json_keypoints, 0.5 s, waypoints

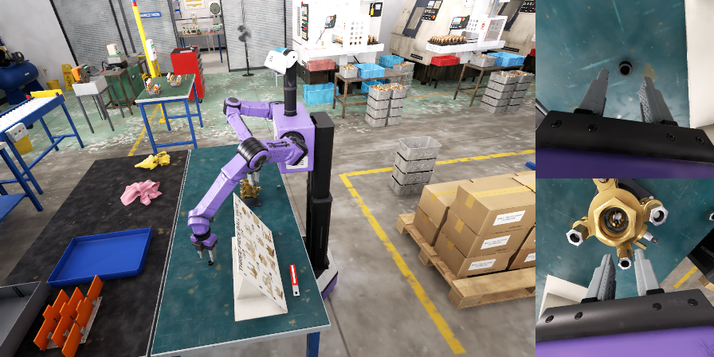R 262 115 158, 0 0 -100, -74 -67 0, 29. L 481 499 54, 0 0 -100, -90 44 0, 44. Base. Camera 236 1339 982, -3 -83 -55, -100 8 -6
{"right": {"points": [262.5, 114.4, 278.4, 280.4, 131.5, 158.4, 244.0, 98.3, 158.3]}, "left": {"points": [481.3, 498.9, 174.5, 452.7, 513.2, 54.4, 510.2, 484.7, 54.5]}, "base": [0.0, 0.0, 0.000]}

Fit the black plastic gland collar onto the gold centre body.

{"right": {"points": [262.4, 113.8, 278.5, 252.1, 136.6, 158.6, 273.1, 92.1, 158.4]}, "left": {"points": [481.6, 499.1, 174.5, 453.0, 513.3, 54.4, 510.5, 484.8, 54.5]}}
